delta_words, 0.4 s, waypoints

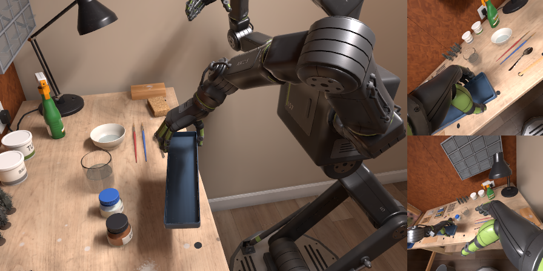R 15 255 1037, 0 52 -86, -99 9 5, 96, tips 15 -12 123, 21 106 124, 4 106 125, -13 107 122, -28 104 102. L -54 503 701, 1 100 5, 100 -1 2, 69, tips 15 -6 125, 21 -90 125, 4 -90 125, -12 -90 121, -27 -85 109. Camera 651, 0 57 82, 100 0 0

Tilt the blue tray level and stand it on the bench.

R right 0 tipaway 0 L right 15 down 80 near 40 tipnear 8 ccw 8 tipright 1 close 15t499469496i500517499m500510499r500504500l500500500
